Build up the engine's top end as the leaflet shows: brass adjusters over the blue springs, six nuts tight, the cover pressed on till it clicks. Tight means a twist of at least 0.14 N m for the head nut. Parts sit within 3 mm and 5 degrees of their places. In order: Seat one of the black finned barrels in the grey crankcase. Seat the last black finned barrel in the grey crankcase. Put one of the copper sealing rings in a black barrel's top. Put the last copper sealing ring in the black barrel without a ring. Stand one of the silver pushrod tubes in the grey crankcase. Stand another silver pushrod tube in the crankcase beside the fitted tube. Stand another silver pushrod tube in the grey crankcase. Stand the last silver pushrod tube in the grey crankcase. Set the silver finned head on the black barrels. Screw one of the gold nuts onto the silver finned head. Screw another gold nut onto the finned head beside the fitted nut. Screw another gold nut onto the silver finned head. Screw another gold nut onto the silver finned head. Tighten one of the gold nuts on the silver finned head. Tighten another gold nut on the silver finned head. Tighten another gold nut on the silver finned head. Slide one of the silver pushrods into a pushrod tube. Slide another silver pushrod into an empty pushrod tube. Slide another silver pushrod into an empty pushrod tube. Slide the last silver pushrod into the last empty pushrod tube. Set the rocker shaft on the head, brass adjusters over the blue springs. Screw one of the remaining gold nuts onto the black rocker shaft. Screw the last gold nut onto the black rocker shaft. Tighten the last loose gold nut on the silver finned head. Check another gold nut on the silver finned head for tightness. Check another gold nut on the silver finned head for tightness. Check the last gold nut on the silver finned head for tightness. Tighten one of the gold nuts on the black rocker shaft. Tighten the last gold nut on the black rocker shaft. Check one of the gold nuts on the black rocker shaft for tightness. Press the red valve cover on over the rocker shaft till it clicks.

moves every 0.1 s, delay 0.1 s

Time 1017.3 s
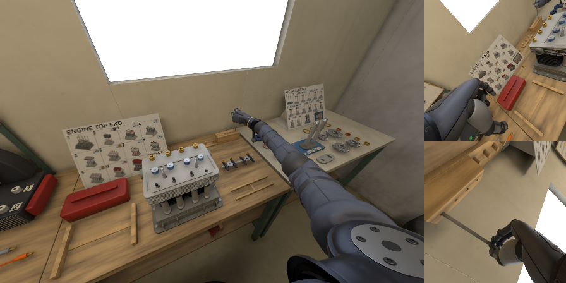C539 R542606454504500600400500504000t515541623i523552625m506550624r490540559l479540554e572588328 L375568288500600499497499400042t515493625i515413626m506457574r490460566l479461560e368551192 E477539

Rt500503499i500498499m500499499r500500501
Rt500499500i500501500m500501500l500500501
Rt500498500i500502500m500502500
Rt500497500i500503500m500503500
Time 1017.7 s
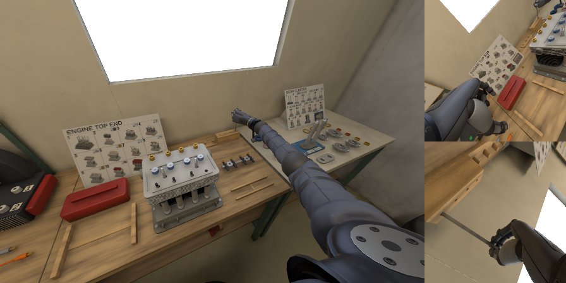C539 R542606454504500600400500504000t515540624i523553625m506551625r490540559l478540554e572588328 L375568288500600499497499400042t515493625i515413626m506457574r490460566l479461560e368551192 E477539

Rt500496500i500504500m500504500
Rt500491500i500509500m500513500r500500502l501500502
Ri500508500m500511500r500501503l501499503
Rt500495500i501506500r500500504
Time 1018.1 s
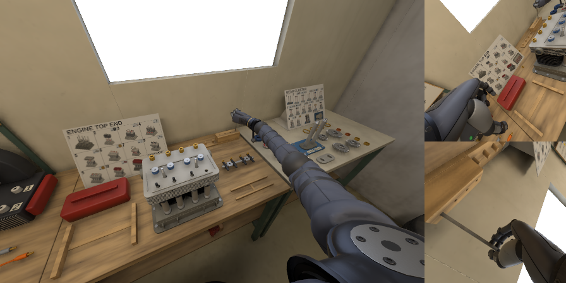C539 R542606454504500600400500504009t515534624i523558625m506558625r490540560l478540555e572589328 L375568289500600499497499400042t515493625i515413626m506457574r490460566l479461560e368551192 E477539

Rr500501503l500499502
Rr500500502l500500502
R500499498r500500502
R500499496
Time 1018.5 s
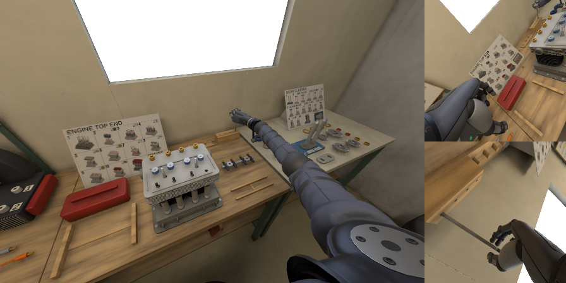C539 R542606454504500600400500504020t515529624i524564625m506565625r490541565l478539558e572589328 L375568289500600499497499400042t515493625i515413626m506457574r490460566l479461560e368551192 E477539

R500500495
R500501495l500500501
hold
hold
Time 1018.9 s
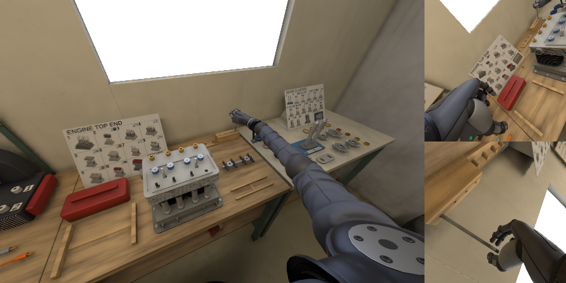C539 R542606452504500600400500504021t515529624i524564625m506565625r490540566l478539559e575590326 L375568289500600499497499400042t515493625i515413626m506457574r490460566l479461560e368551192 E477539

hold
Rt500504500i500496500m501496500
hold
R500499499i500496500m500496500
Rt500503500i500496500m500496500
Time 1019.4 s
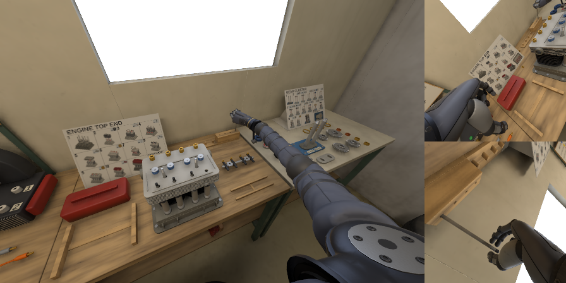C539 R542606452504500600400500504015t515532624i524561625m507562625r490540566l478539560e575590326 L375568289500600499497499400042t515493625i515413626m506457574r490460566l479461560e368551192 E477539

Ri500496500m500496500
Rt500503500i500496500m500496500
Rt500503500i500496500m500496500
Rt500503500i500496500m500496500
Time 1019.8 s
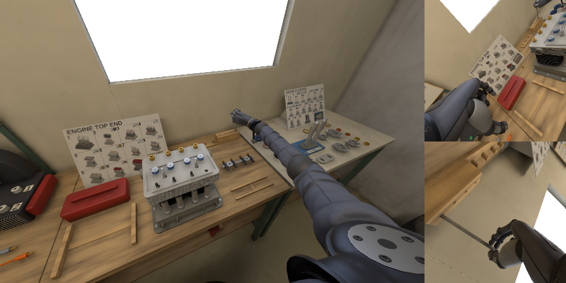C539 R542605452504500600400500504008t515534624i524557625m506558625r490540566l478539560e576590326 L375568289500600499497499400042t515493625i515413626m506457574r490460566l479461560e368551192 E477539

Rt500499500i499500500m500495500
Rt500503499i499499499m500499499
Rt501509497i499497498m499498498r500500498l501501498
R500500500t502515495i499494498m499496497r500500497
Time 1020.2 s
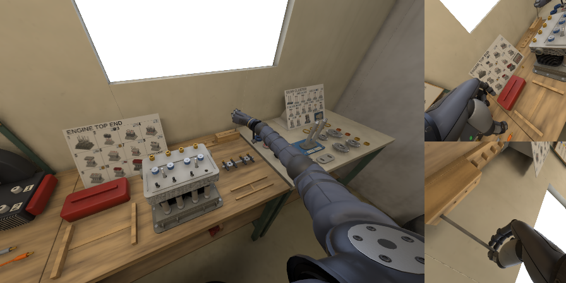C539 R542605452504500600400500504005t515534624i523555625m507554626r490540566l478539560e576590326 L375568289500600499497499400042t515493625i515413626m506457574r490460566l479461560e368551192 E477539

Ri499494498r500500497l501501497
Rt501512496m500494497r500500497
Rr500500497l500500498
Ri499493497r500500497l500500498
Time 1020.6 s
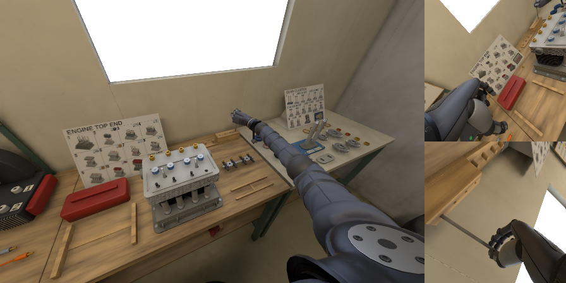C539 R542605452504500600400500504002t515537623i524555625m506555625r490540563l479540557e576590326 L375568289500600499497499400042t515493625i515413626m506457574r490460566l479461560e368551192 E477539

Ri499493498r500500497l500500498
hold
Rt501512496r500501497l500501498
R500497501t501507498l500501498
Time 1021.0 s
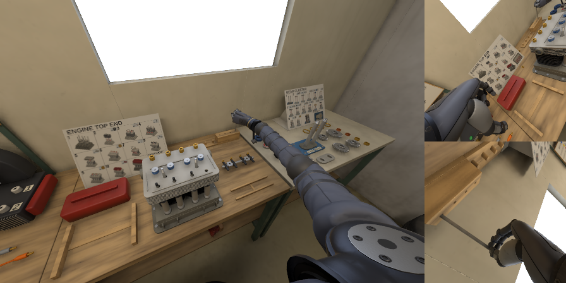C539 R542605452504500600400500504000t515542622i523551624m506551623r490540559l479540554e576590326 L375568289500600499497499400042t515493625i515413626m506457574r490460566l479461560e368551192 E477539

R500491503t500496502i500500501m500501502r500500508l500499506
R501489503t500498502i500499501m500499502
hold
Rt500502501i500501500m500502501
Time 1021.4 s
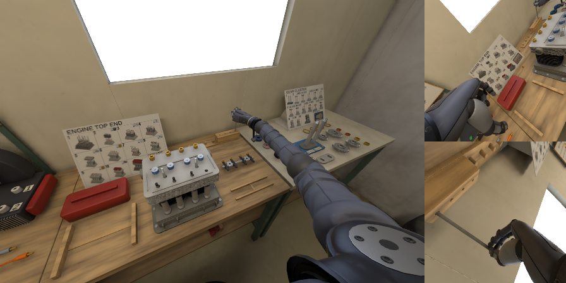C539 R541603453504500600400500504000t515540623i524552625m506552625r490540564l478539558e576589327 L375568289500600499497499400042t515493625i515413626m506457574r490460566l479461560e368551192 E477539

Rt499500500i500498499m500499500
R500500500t500500499m500499499
R500500500t500494500i500504500m500505500
Rt500485501i501514501m500516501
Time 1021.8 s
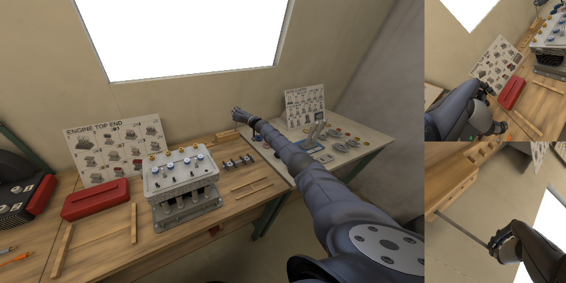C539 R541602453504500600400500504000t515540624i524552625m506551625r490541566l478539559e576589327 L375568289500600499497499400042t515493625i515413626m506457574r490460566l479461560e368551192 E477539

Rt500482500i500516500m500520500
Rt500486500i499516500m500515500
hold
hold
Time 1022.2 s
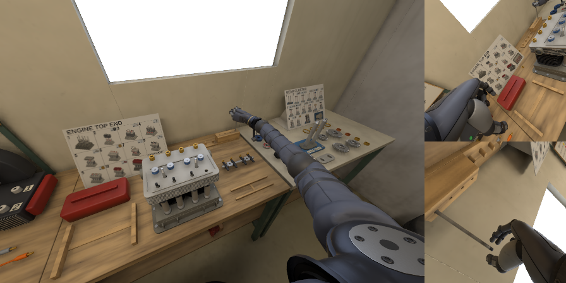C539 R542602453504500600400500504031t515523624i524568626m506571625r490541566l478539559e576589327 L375568288500600499497499400042t515493625i515413626m506457574r490460566l479461560e368551192 E477539

hold
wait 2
R500501500t500499500i500501500m500501500
R500504500
R500506500
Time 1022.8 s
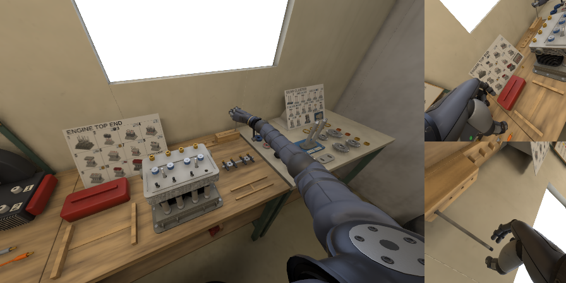C539 R542603453504500600400500504038t515520624i523573626m506573626r490541566l478539559e576589327 L375568289500600499497499400042t515493625i515413626m506457574r490460566l479461560e368551192 E477539

R500507500
R500506500
R500504499
hold
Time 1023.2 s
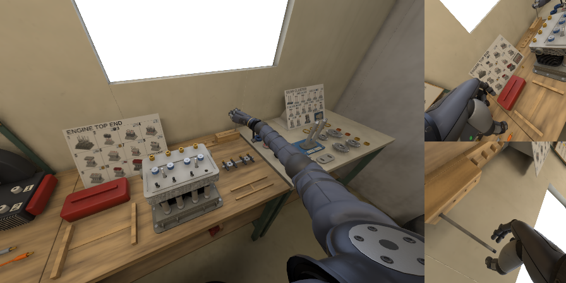C539 R541605453504500600400500504039t515520624i523574626m506574626r490541566l478539559e574590327 L375568288500600499497499400042t515493625i515413626m506457574r490460566l479461560e368551192 E477539

hold
hold
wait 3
R500499502t500501500i500499500m500499500
R501499504t500505499i500496499m500497499r500500499l501500499
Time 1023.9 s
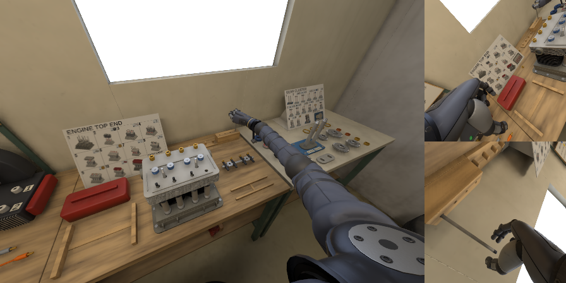C539 R542606453504500600400500504039t515520624i523574626m506574626r490541566l478539559e574590327 L375568289500600499497499400042t515493625i515413626m506457574r490460566l479461560e368551192 E477539

R500500505t500503500i500496500m500496500r500499500l501500500
R500500504t500504500i500495500m500495500
R500499503i500495500m500495500
Rt500503500i500495500m500495500
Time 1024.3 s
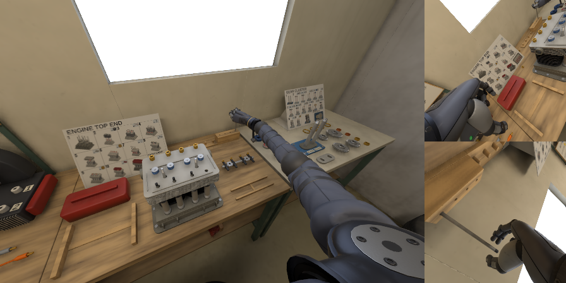C539 R542605455504500600400500504030t515524624i523569626m506569625r490540566l479539559e571588328 L375568288500600499497499400042t515493625i515413626m506457574r490460566l479461560e368551192 E477539

Rt500503500r500501500
Rt500504500i500497500m500496500
Rt500504500
Rt500504500
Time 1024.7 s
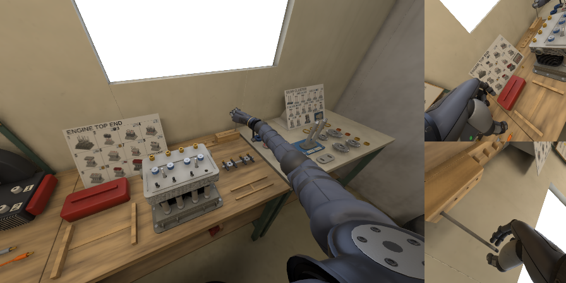C539 R542605455504500600400500504021t515528624i523564626m506564625r490540566l479539559e571588329 L375568288500600499497499400042t515493625i515413626m506457574r490460566l479461560e368551192 E477539

Rt500503499i500497499m500498499r500500499
Rt500502500i500497500m500497500
Rt500503500i500496500m500496500
Ri500496501m500496501
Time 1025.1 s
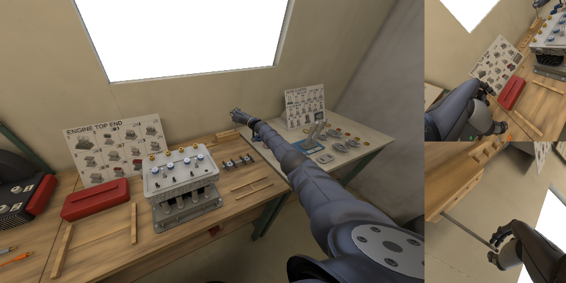C539 R542605455504500600400500504014t515531624i523561625m506561625r490540566l479539559e571588329 L375568289500600499497499400042t515493625i515413626m506457574r490460566l479461560e368551192 E477539

Rt500503500i500495500m500495500
Rt500503501i500494500m500495500
Rt500503501i500494500m500494500r500500501
Rt499500500i500497500m500499500
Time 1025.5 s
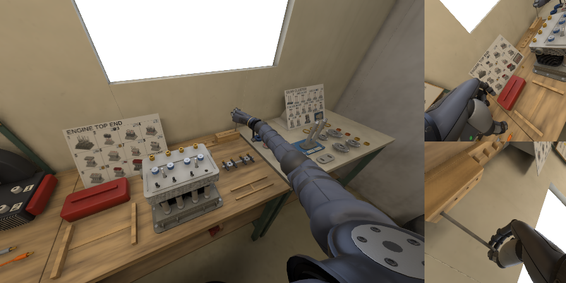C539 R542605455504500600400500504006t515534625i524555626m506555626r490540566l479539559e571588329 L375568289500600499497499400042t515493625i515413626m506457574r490460566l479461560e368551192 E477539

Rt500505497i499498498m500499498r500500499l500500499
Rt501510496i499497497m500497497r500500497l500500497
Rt501510497i499497498
Ri499496499r500500497l500500497
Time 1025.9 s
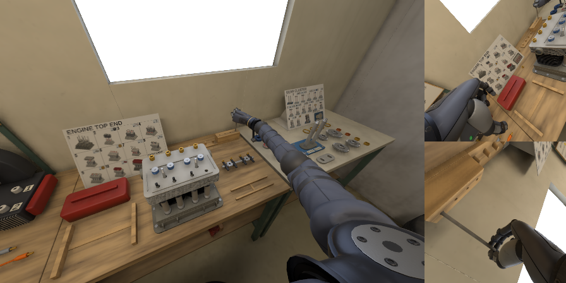C539 R542605455504500600400500504003t515536624i524554625m507554625r491540564l479540557e571588329 L375568288500600499497499400042t515493625i515413626m506457574r490460566l479461560e368551192 E477539

Rr500500497
Rl501501498
Rr499500497l501501498
hold
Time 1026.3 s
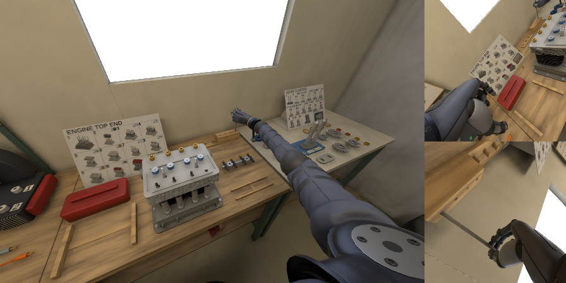C539 R542605455504500600400500504003t515536624i523554625m507554625r491540561l479540555e571588329 L375568289500600499497499400042t515493625i515413626m506457574r490460566l479461560e368551192 E477539

Rr500501497l500500498
hold
R500499500r500501498l500500498
R500493500
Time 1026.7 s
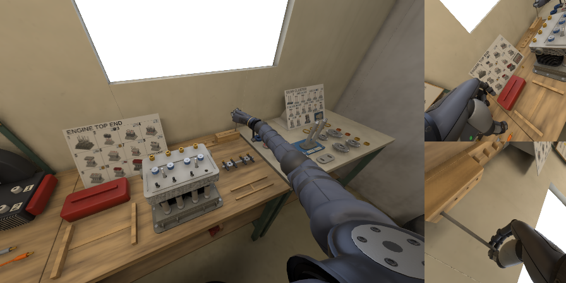C539 R542605455504500600400500504003t515536624i523554625m507554625r490541558l479540552e571588329 L375568288500600499497499400042t515493625i515413626m506457574r490460566l479461560e368551192 E477539

R500486499
R501482499r499501499l500501499
R501482499
R500482499
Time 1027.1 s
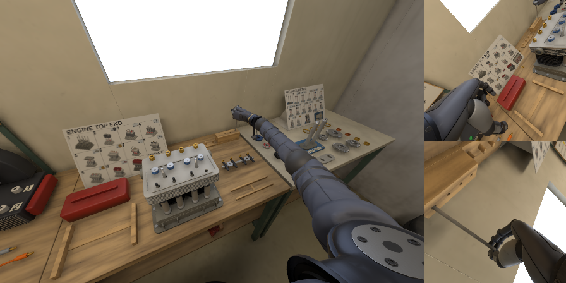C539 R542600455504500600400500504003t515536624i523554625m507554625r490542556l478541551e574587328 L375568289500600499497499400042t515493625i515413626m506457574r490460566l479461560e368551192 E477539

R499484499
R500490500
hold
hold
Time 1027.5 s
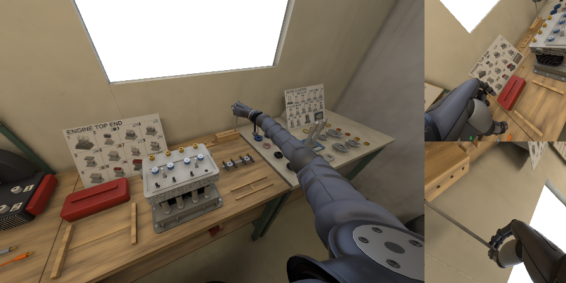C539 R542594455504500600400500504003t515536624i523554625m507554625r490542556l478542551e577584328 L375568289500600499497499400042t515493625i515413626m506457574r490460566l479461560e368551192 E477539

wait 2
R500489499
R500478499
R500471498
R498470495500498500500
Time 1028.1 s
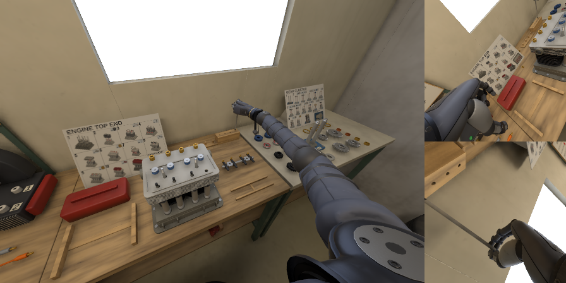C539 R542591454504500600400500504003t515536624i523554625m507554625r490542556l478542551e580582328 L375568288500600499497499400042t515493625i515413626m506457574r490460566l479461560e368551192 E477539

R493470484500494500500
R487472472500491500500
R483473462500489500500
R481473457500487500500
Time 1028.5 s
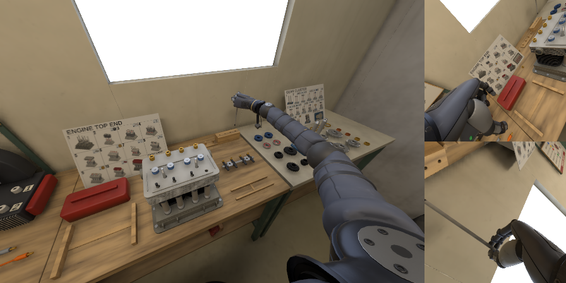C539 R538578448497500600400500497003t515536624i523554625m507554625r490542556l478542551e590576326 L375568288500600499497499400042t515493625i515413626m506457574r490460566l479461560e368551192 E477539

R480473455500485500500
R479473456500485500500
R480474456500485500500
R481474455500485500500
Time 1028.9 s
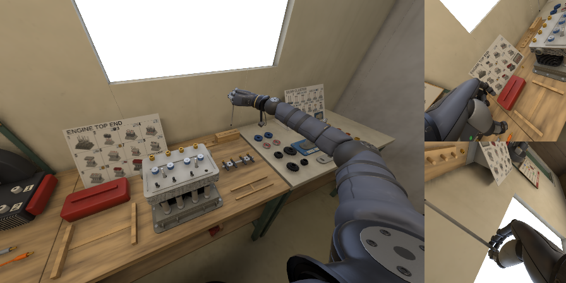C539 R529566429477500597403500477003t515536624i523554625m507554625r490542556l478542551e602569319 L375568289500600499497499400042t515493625i515413626m506457574r490460566l479461560e368551192 E477539

R484474453500485500500
R487476451500485500500
R490477450500485501500
R493479449500485501500
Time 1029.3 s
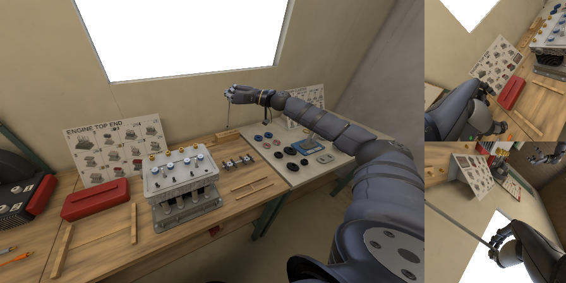C539 R522556408457500590410500457003t515536624i523554625m507554625r490542556l478542551e610564313 L375568289500600499497499400042t515493625i515413626m506457574r490460566l479461560e368551192 E477539

R495480448500485500500
R496480448500484500500
R497480448500484500500
R497481449501485500500
